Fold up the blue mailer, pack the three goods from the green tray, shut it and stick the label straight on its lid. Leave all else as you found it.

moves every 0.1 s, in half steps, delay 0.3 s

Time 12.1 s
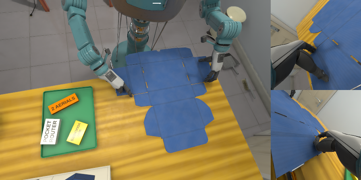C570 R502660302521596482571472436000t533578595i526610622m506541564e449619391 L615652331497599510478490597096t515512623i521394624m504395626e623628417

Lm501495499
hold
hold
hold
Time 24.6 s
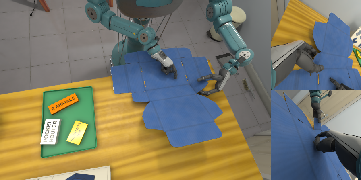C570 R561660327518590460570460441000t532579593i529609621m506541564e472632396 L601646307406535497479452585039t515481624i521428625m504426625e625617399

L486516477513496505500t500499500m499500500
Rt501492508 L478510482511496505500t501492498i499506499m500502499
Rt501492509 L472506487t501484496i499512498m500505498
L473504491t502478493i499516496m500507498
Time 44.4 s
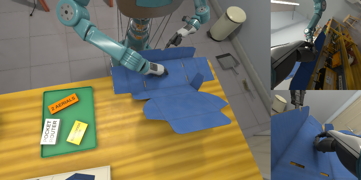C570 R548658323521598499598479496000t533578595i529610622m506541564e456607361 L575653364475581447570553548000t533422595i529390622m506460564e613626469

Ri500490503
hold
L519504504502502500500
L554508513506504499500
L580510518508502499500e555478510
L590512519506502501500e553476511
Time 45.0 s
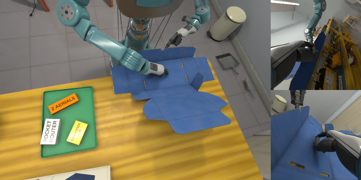C570 R548658323521598499598479496000t533578595i529610621m506541564e456607361 L576653364475581448570553548000t533422595i529390622m506460564e613626469

L590510519506502501500e551476509
L590508519508502499500e549476505
L590504517508504499500e544476501
L590502515508504501500
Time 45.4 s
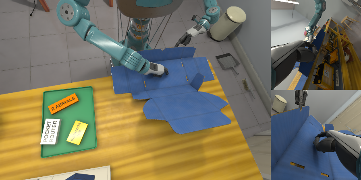C570 R548658323521598499598479496000t533578595i529610621m506541564e456607361 L592655368473584452571551549000t533422595i529390622m506460564e623622471

L592500513508502501500
L592498513
L559500508504500500500
L504504498
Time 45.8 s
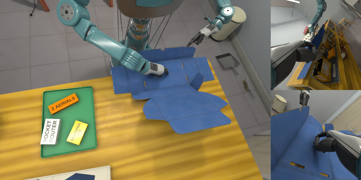C570 R548658323521598499598479496000t533578595i529610621m506541564e456607361 L611655372472586457572548550000t533422595i529390622m506460564e633617471

L465506488
L452504485
L465496473
L489482451
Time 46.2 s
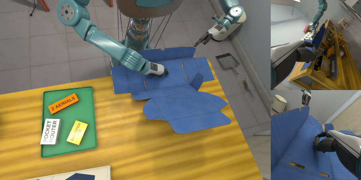C570 R548658323521598499598479496000t533578595i529610621m506541564e456607361 L619656373472587460572547551000t533422595i529390622m506460564e637615470

L502476439
L502480441
L493484450
L485488453i499499499
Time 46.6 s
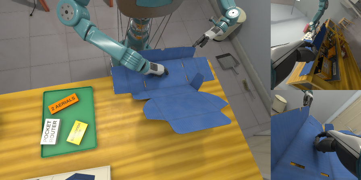C570 R548658323521598499598479496000t533578595i529610621m506541564e456607361 L614653365472587459572547551000t533422595i529390622m506460564e637617466

L476488458
L468488465
L463490472
L460492478
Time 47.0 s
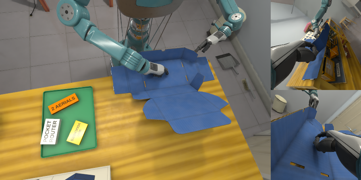C570 R548658323521598499598479496000t533578595i529610621m506541564e456607361 L611650355472587460572547551000t533422595i529391622m506460564e640619456

L456496484
Ri500490504 L455502493
L456506501i500498499
L456508507
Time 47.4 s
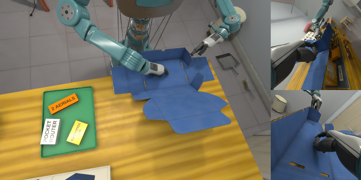C570 R548658323521598499598479496000t533578595i529610621m506541564e456607361 L604648350472587460572547551000t533422595i528392622m506460564e638621450

Ri501491503 L467508508i501498500
Ri501492503 L483506506i501499500
L514498499i501499500
Ri500492502 L547486491
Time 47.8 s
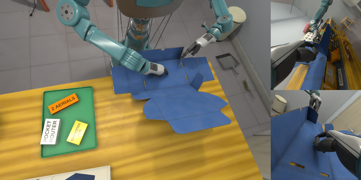C570 R548658323521598499598479496000t533578595i529610622m506541564e456607361 L594649350472587459572547551000t533422595i528390621m506460564e635624450

L572484497i501500500
Ri500492502 L578492514
Ri500490503 L560498520i500501500
L529500511
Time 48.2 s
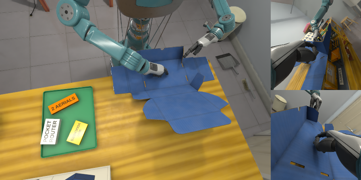C570 R548658323521598499598479496000t533578595i529610621m506541564e456607361 L599648350472587459572547551000t533422595i529389621m506460564e636623450

hold
hold
L500500500
hold
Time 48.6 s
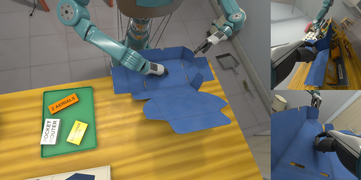C570 R548658323521598499598479496000t533578595i529610621m506541564e456607361 L609647353472587459572547551000t533422595i529390621m506460564e641619452

L508510515494496503500
L523528544485488512500e456510565
L533544565480480516500e429514588
L536552571478476518500
Ri500490503 L520562556478476518500
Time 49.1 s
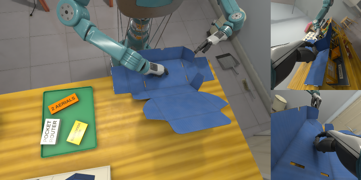C570 R548658323521598500598479496000t533578595i529610621m506541564e456607361 L610648354472586458571548551000t533422595i529390621m506460564e640619454

L497580532478476516500
L481592508478476516500
L473592489478476518500e434532463
L480572466483482514500e479524452
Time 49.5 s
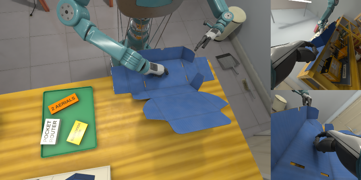C570 R548658323521598499598479496000t533578595i529610621m506541564e456607361 L616657366469574441556565552000t533422595i529390621m506460564e623623470

L498540440e512518442
L510504441500498500500e522510456
L513478469e513500487
L511464493502502498500e507494511
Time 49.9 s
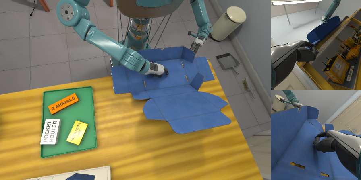C570 R548658323521598499598479496000t533578595i529610621m506541564e456607361 L612675364471560425538579548000t533422595i529390621m506460564e609629464

L510458501504504496500
L508456497508508495500
L503456494508510495500
L497454490507510493500i499499500
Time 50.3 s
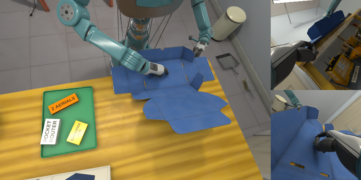C570 R548658323521598499598479496000t533578595i529610621m506541564e456607361 L614672357472560425538579548000t533422595i529390621m506460564e612630459

L492456485507510493500
L488460479507510493500i499498500
L484464478507510493500i500497499
Ri500490504 L480468478507510493500
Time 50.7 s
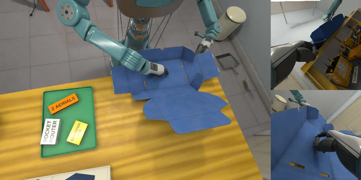C570 R548658323521598499598479496000t533578595i529610621m506541564e456607361 L614663356470565430545574550000t533422595i529392622m506460564e619627462

L477472476507512493500
L475476474507512493500i500496498
Ri500491503 L473480475507510493500e539488472
Ri500492503 L471484475507510491500
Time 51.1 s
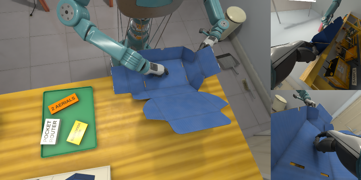C570 R548658323521598499598479496000t533578595i529610621m506541564e456607361 L611655352469570436552569550000t533422595i528392622m506460564e627625461

L471486475509512489500i501495498
Ri500492502 L478490480509510489500
L489496489i502496499
Ri500492502 Li502496499
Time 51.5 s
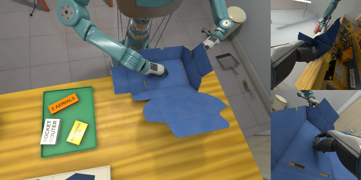C570 R548658323521598499598479496000t533578595i529610622m506541564e456607361 L606651347468575443560563549000t533422595i528392622m506460564e635622455

Ri500490503
Li501496498
L494500497504502496500
L481496492511508487500
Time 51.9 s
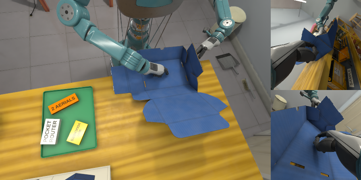C570 R548658323521598499598479496000t533578595i529610621m506541564e456607361 L603650345470579447565558549000t533422595i529391622m506460564e639621450

L481496490510510485500
L489500493507506491500
L502506502498498504500i501495498
L517510512488488517500
